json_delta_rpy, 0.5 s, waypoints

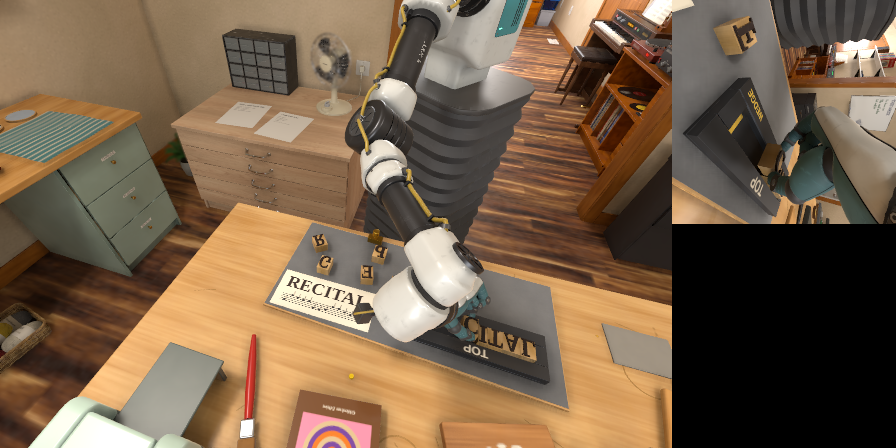R 429 -443 55, 55 38 -75, -58 82 -1, 17, tips 15 24 124, 15 68 125, 7 45 63, -10 43 56, -22 42 51. Base. Camera 505 -797 559, -57 43 -70, 58 81 2

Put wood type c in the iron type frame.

{"arm": {"position": {"x": 3.5, "y": 2.0, "z": -11.1}, "grip": 0.02, "thumb": {"thumb_x": 0.8, "thumb_y": 12.9, "thumb_z": -3.0}, "index": {"index_x": 2.2, "index_y": -12.7, "index_z": -3.2}, "middle": {"middle_x": 0.0, "middle_y": -0.7, "middle_z": -0.4}, "ring": {"ring_x": -0.1, "ring_y": 0.2, "ring_z": -0.2}, "little": {"little_x": 0.3, "little_y": 0.0, "little_z": 0.1}}, "base": {"forward": 0.1, "left": 0.1, "turn_left": 0.0}}
